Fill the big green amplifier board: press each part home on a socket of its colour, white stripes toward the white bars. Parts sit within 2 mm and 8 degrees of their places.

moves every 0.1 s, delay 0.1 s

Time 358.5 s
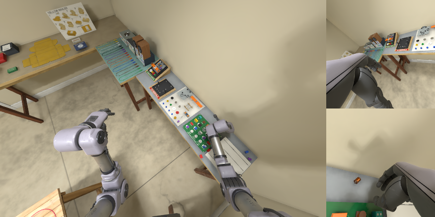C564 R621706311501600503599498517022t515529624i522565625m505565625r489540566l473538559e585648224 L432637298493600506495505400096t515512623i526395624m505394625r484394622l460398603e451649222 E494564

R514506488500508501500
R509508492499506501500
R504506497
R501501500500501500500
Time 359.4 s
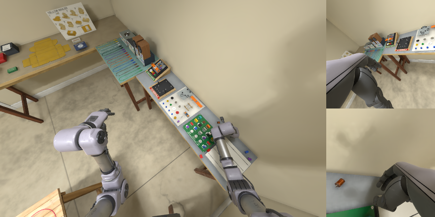C564 R628709305500600503600500503022t515528624i522565625m505565625r489540566l473538559e590647222 L432637298493600506495505400096t515512623i526395624m505394625r484394622l460398603e451649222 E494564

Rt500470501i503531501m500478467
Rt500466498i503531498m500483461
Rt501475496i502520496m500496471
Rm500500485
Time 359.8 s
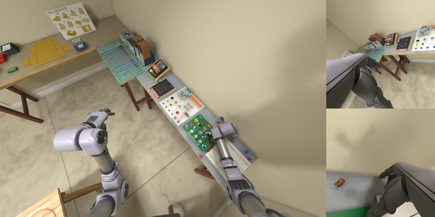C564 R628709305500600503600500503061t515495625i525600626m505542587r489540566l473538559e590647222 L432637298493600506495505400096t515512623i526395624m505394625r484394622l460398603e451649222 E494564

Rt500496499m500500494
Rm500500495
hold
R500500499t500502501i500499500
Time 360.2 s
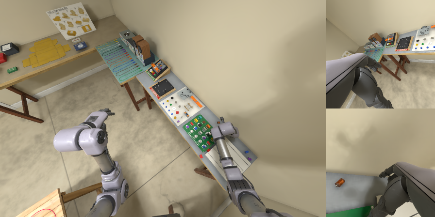C564 R628709305500600503600500503070t515488623i526602626m505543575r489540566l473538559e590647222 L432637298493600506495505400096t515512623i526395624m505394625r484394622l460398603e451649222 E494564

R502496497500502500500t500505501i500496500
R506493494500505500500t500508501i499494499
R511493488500509500500t500511501i500494499
R516495481499511500500t500511500
